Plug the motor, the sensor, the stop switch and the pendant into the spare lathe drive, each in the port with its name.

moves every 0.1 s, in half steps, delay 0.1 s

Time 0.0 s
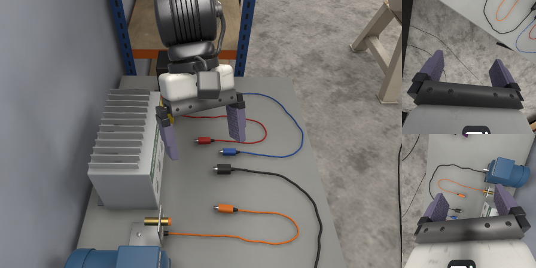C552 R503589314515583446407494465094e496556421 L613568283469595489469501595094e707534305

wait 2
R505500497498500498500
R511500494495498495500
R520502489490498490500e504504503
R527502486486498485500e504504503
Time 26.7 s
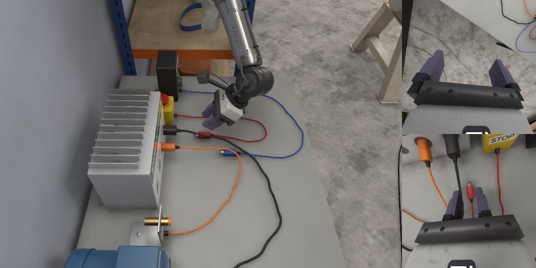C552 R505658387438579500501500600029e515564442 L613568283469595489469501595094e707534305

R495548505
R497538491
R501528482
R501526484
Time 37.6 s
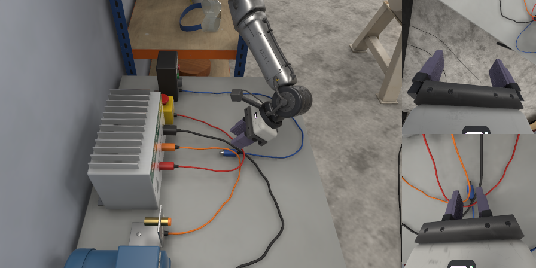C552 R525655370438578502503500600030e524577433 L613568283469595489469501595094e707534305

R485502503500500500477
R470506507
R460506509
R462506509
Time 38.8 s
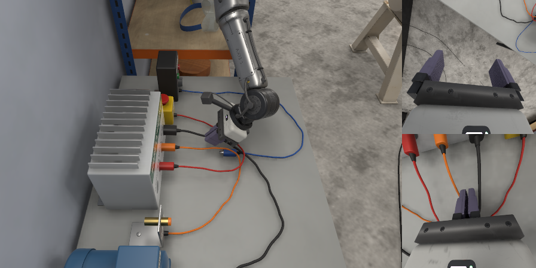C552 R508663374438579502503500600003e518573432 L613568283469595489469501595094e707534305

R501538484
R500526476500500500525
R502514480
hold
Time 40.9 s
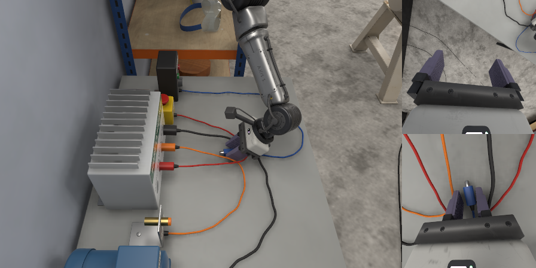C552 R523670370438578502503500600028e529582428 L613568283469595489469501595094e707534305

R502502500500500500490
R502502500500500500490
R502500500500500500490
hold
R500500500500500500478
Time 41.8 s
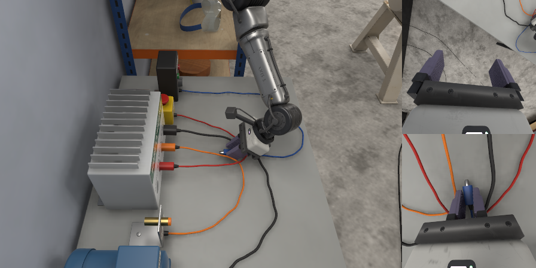C552 R523670370438578502503500600018e529582428 L613568283469595489469501595094e707534305

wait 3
R492478497
R483454491
R469430480
R461424467
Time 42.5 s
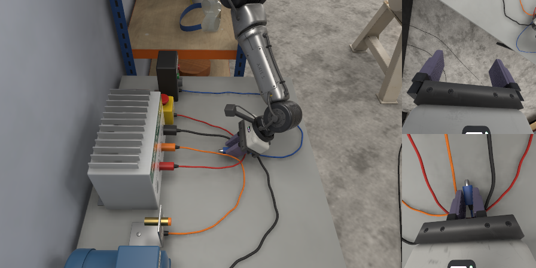C552 R521664369438579502503500600018e524578429 L613568283469595489469501595094e707534305

R453440443
R449466422500498500500
R448488405e485516438
R448498403
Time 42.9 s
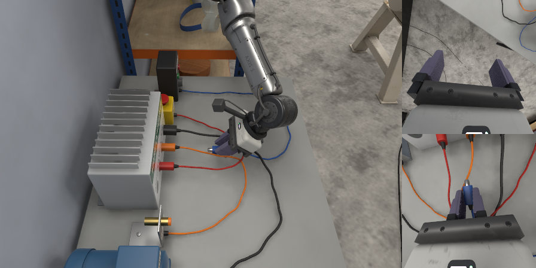C552 R512653356438579501502500600018e518578421 L613568283469595489469501595094e707534305

R445510411
R438516424498498500500
R440522447
R449522467
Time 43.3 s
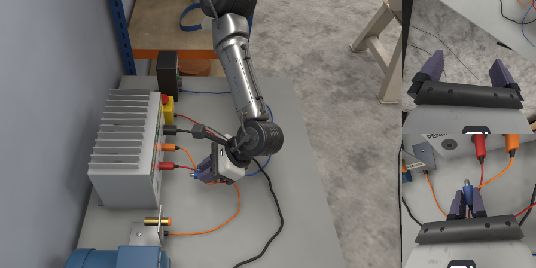C552 R499656339438579501502500600018e516580408 L613568283469595489469501595094e707534305

R462516485
R470506495
R478500498
R484500499
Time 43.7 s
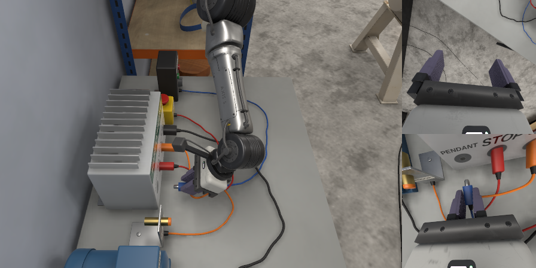C552 R492658336438579501501500600018e514580406 L613568283469595489469501595094e707534305

R492500501
hold
hold
hold
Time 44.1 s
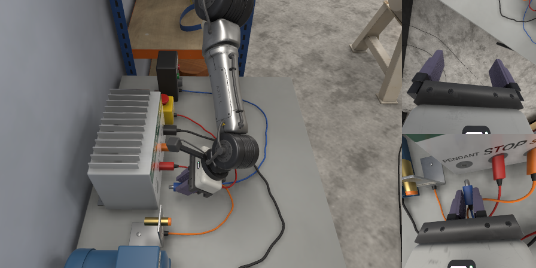C552 R490658336438579500501500600018e514579406 L613568283469595489469501595094e707534305

R490500500
R478500500
R469498501500502500500
R469498501
R476500500
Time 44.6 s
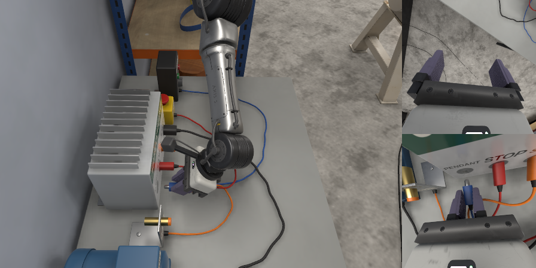C552 R486658337438579501502500600018e512578405 L613568283469595489469501595094e707534305

R478500500
R473498501502500502500
R464496500501500504500
R453494502501500506500
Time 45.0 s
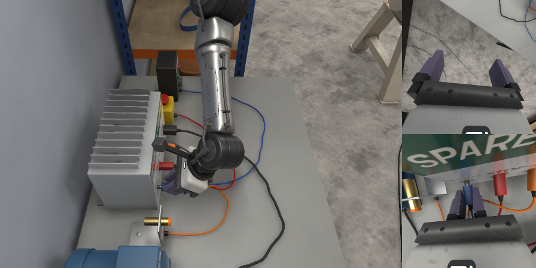C552 R482658336438579501502500600018e511577404 L613568283470595489469501595094e707534305

R449490501501500508500
R449490501500502510500
R457490501500502510500
hold
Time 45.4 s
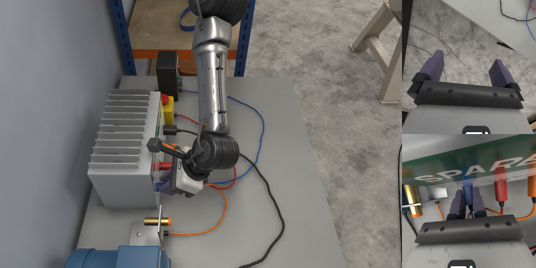C552 R480658336439579501501499600018e510576404 L614569283470595489469501595094e707534305

hold
R473494501499502506500
R488496500500500502500
R496500499500500502500
R504502501
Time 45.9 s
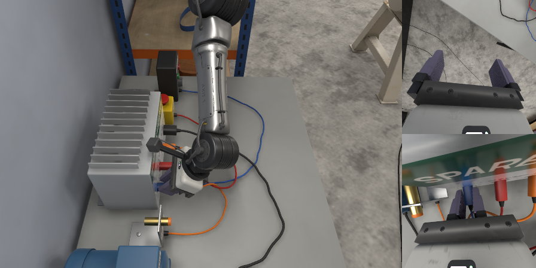C552 R480658336439579501501500600018e510577404 L613568283470595489469501595094e706534305

hold
hold
hold
R504502501500502500512
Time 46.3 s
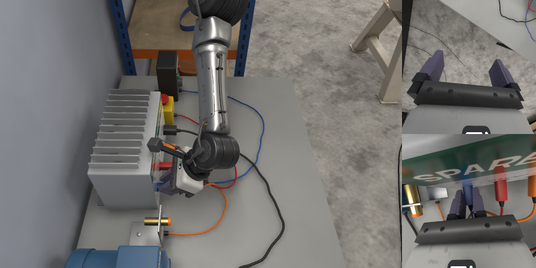C552 R480658336438579501501500600018e511577404 L613568283469595489469501595094e706534305

hold
hold
hold
hold
R500498500
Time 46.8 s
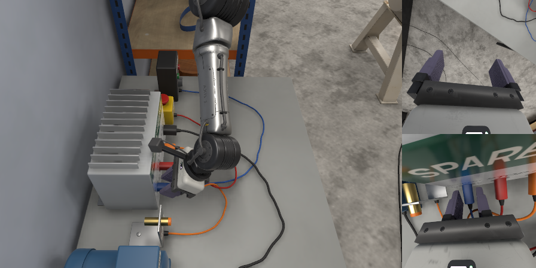C552 R481659336438579501502500600030e511577404 L613568283469595489469501595094e707534305

R504488501
R510470500
R516448501e488484524
R526430505500500500503
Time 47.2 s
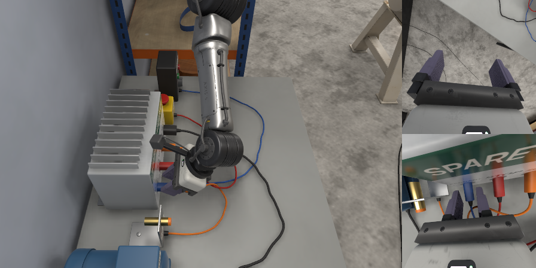C552 R483653336438579501502500600030e509575406 L613568283469595489469501595094e707534305

R538422513502500500511
R545420520
R552422527500498502518
R556426530
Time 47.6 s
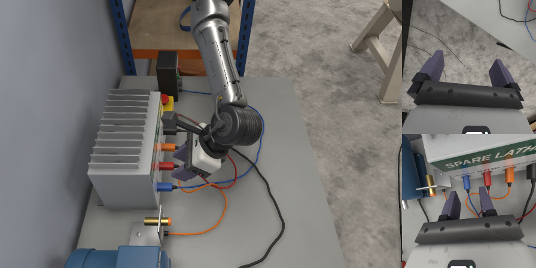C552 R492637340438578501501500600049e505570414 L613568283469595489469501595094e707534305

R554430530500500502508
R550434527
R543444524502500500503
R533458520502500500500e501496516
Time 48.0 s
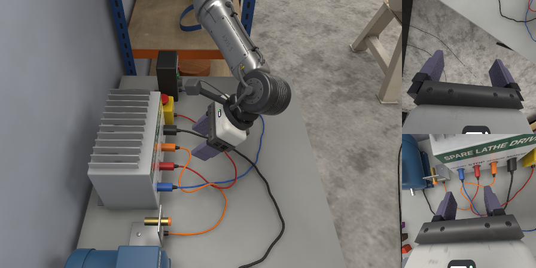C552 R502623346437578501501500600060e503566419 L613568283469595489469501595094e707534305

R520474512
hold
hold
hold
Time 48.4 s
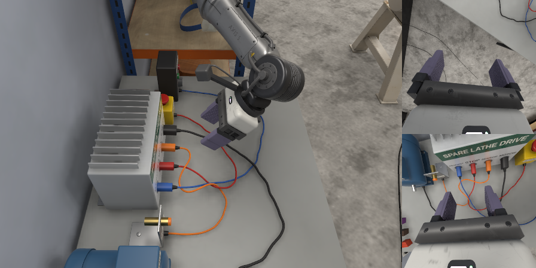C552 R505620347437578501501500600060e504566421 L613568283469595489469501595094e707534305

R500500500
hold
hold
hold
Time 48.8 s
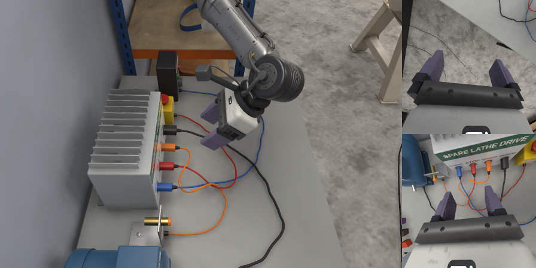C552 R505620347437578501501499600060e504566421 L613568283469595489469501595094e707534305

hold
hold
hold
hold
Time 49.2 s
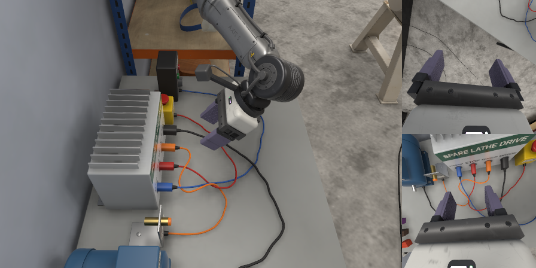C552 R505620347437578501501499600060e504566421 L613568283469595489469501595094e707534305

done
